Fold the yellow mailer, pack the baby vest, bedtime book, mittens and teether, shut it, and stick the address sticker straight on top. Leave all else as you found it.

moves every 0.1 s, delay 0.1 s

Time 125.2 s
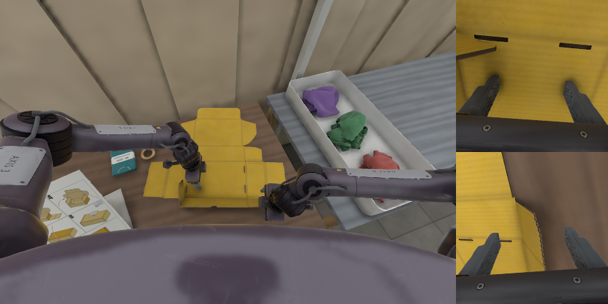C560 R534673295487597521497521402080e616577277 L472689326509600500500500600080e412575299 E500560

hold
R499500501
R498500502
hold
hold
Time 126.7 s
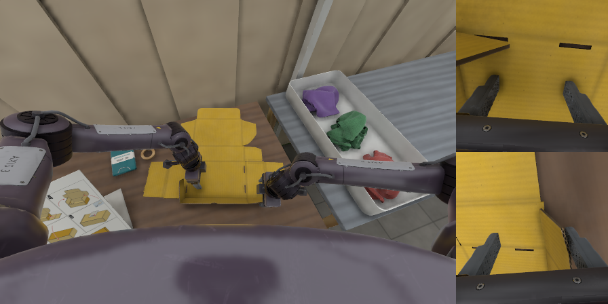C560 R534678310486597521497520402080e612579281 L472689326509600500500500600080e412575299 E500560

R497491530e492495513
R491493531e487497517
R483494529e482501519
R474494522e477504520
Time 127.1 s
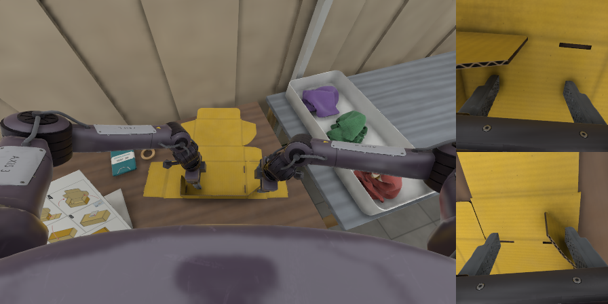C560 R530674323486597521497520402080e606578288 L472689326509600500500500600080e412575299 E500560

R468494515
R466496504
R467498495
R470501485
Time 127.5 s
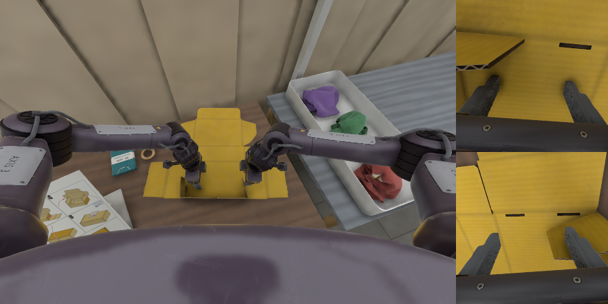C560 R516673325487597521497520402080e595581294 L472689326509600500500500600080e412575299 E500560

R474502479
R481504475503501500500
R487505475507501500500
R492505480507501501500
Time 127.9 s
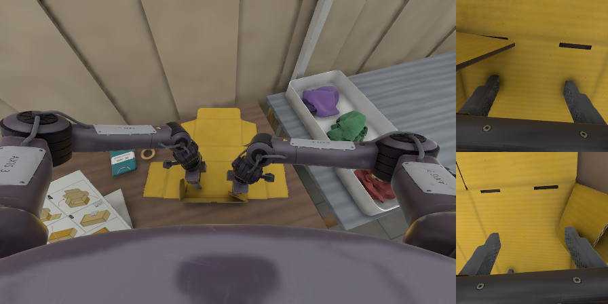C560 R508674315487596526496526403080e590586295 L472689326510600500500500600080e412575299 E500560

R496505486505501501500e500503498
R499504492503500500500
R499501497
R497494501498500500500
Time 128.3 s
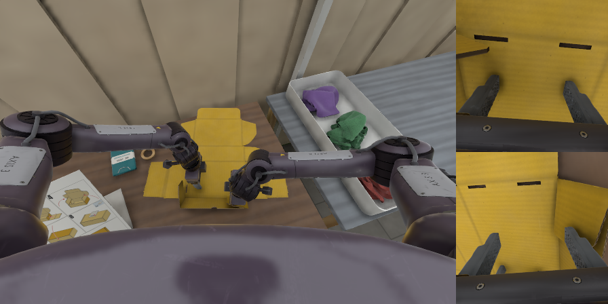C560 R506675311487594531496531405080e590587294 L472689326510600500500500600080e412575299 E500560

R494486505495499500500
R490474511491499499500
R489466515489500498500
R498475518489509500500
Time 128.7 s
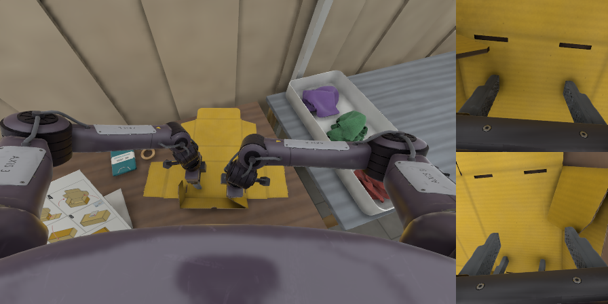C560 R503665315488597520497520402080e584585298 L472689326510600500500500600080e412575299 E500560

R511491520490520502500e501489506
R518499521490525503500e507486505
R519500521491526503500e508490502
R518500520491525503500e507492501
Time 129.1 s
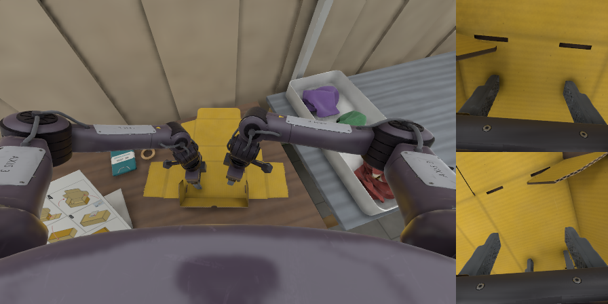C560 R509662324489599509463504407080e586580300 L472688326510600500500500600080e412575299 E500560

R518500520491525503500e507490502
R518501522492526502500e505494500
R518504523492526502500e503500498
R519510524493526502500
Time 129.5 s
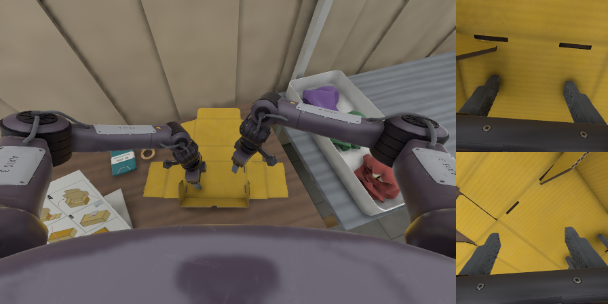C560 R517663333487599501430491430080e589578300 L472689326510600500500500600080e412575299 E500560

R520515526496526501500
R520517527497527500500
R519518527496527500500
R519517528496527500500
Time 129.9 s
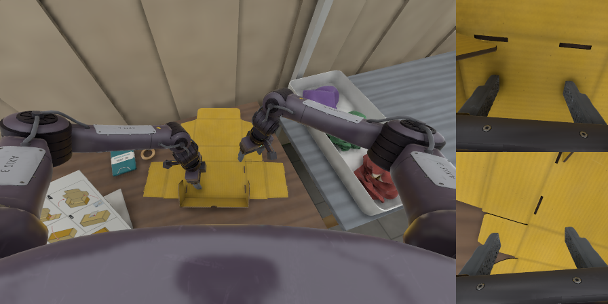C560 R525670345486599500407487465080e588581299 L472689326509600500500500600080e412575299 E500560

R519517527497526500500
R516515522498521500500
R512511515498515500500
R506505508499508500500
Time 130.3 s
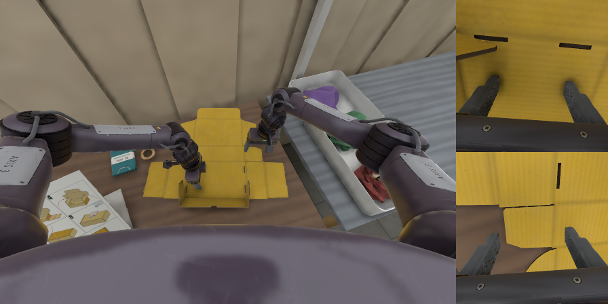C560 R533677355486599500401486498080e583583299 L472689326509600500500500600080e412575299 E500560

R502501503500503499500
R500500501
hold
R500502500
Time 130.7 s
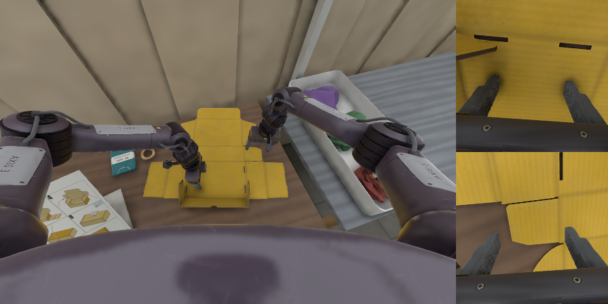C560 R533677356486599500401486500080e583583300 L472689326510600500500500600080e412575299 E500560

R499513501500500499500
R499526502500500497500
R498527502500499496500
R497520501500499497500
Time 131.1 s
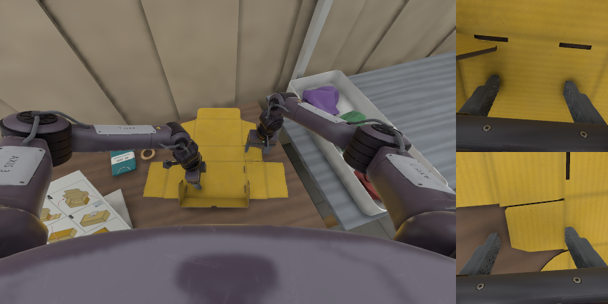C560 R533686356490599500401490500080e576586300 L472689326509600500500500600080e412575299 E500560

R496511500
R495505500
R491503500
R487503499500500501500
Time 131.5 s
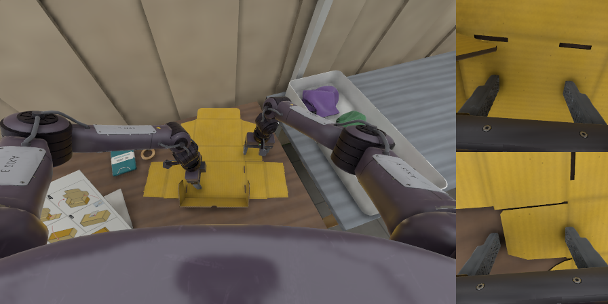C560 R531688357493600500400493500082e571587301 L472689326509600500500500600080e412575299 E500560

R486501499
R491499499 L501516495
R492491499500500504500
R491481499500500506500e515493501
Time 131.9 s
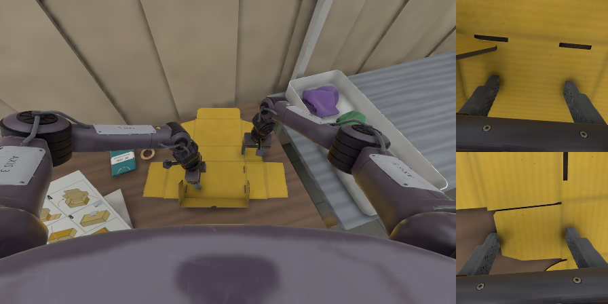C560 R530687357493600500400493500082e572586301 L472689326509600500500500600080e412575299 E500560

R487475499500500508500
R485473499500499509500
R494480499500499513500
R508492499500500517500
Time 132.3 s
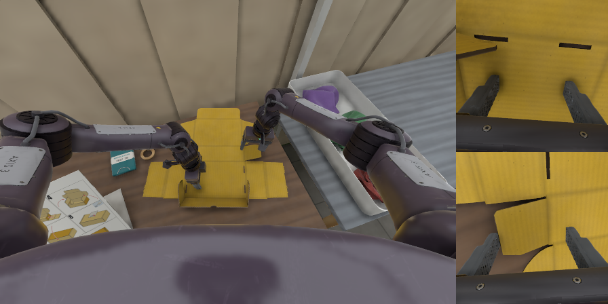C560 R528677357481598500402481500080e581584300 L472688326509600500500500600080e412575299 E500560

R515508500500500518500
R515518500500500517500
R506516500500500515500
R496507501500500514500
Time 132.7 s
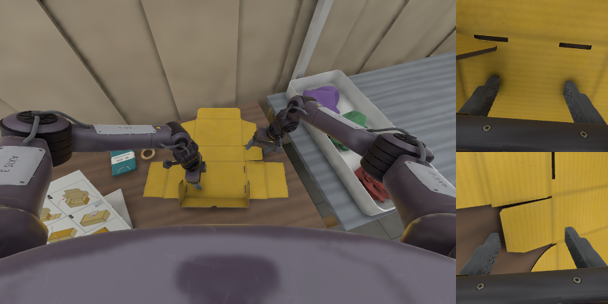C560 R533682357457590500410457500080e588587295 L472688326509600500500500600080e412575299 E500560

R488497502500500511500
R485490503500500508500
R482482501
R478477498500500500500
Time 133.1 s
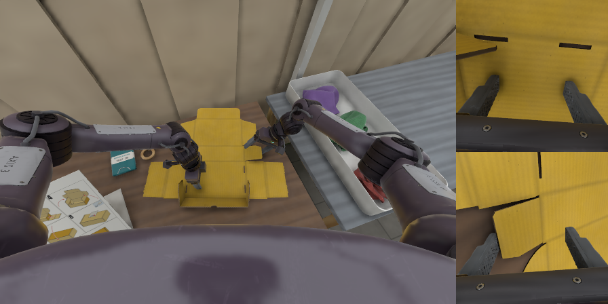C560 R527678357446584500416446500080e588588294 L472688326509600500500500600080e412575299 E500560

R475479496500500496500
R474483495500500494500
R471488497500500493500
R470494498500500492500e480494513
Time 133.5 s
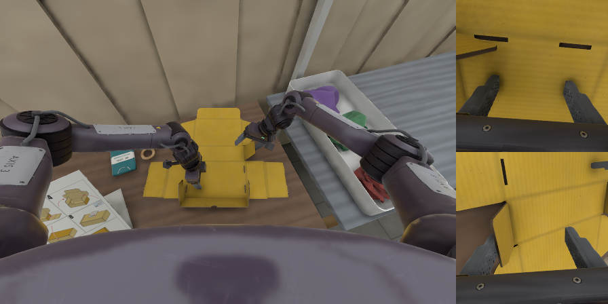C560 R516671356453589500411453500080e586587296 L472688326509600500500500600080e412575299 E500560

R469500500500500493500
R470507503500500495500
R474513504500500495500
R478517504500500495500
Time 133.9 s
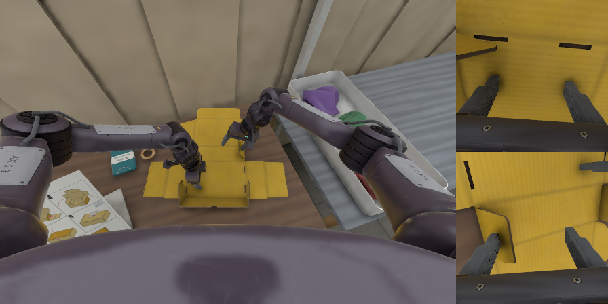C560 R503673356462593500407462500080e573586301 L472688326509600500500500600080e412575299 E500560

R484520504500500496500
R488520503500500496500
R493518502500500497500
R496515502500500498500
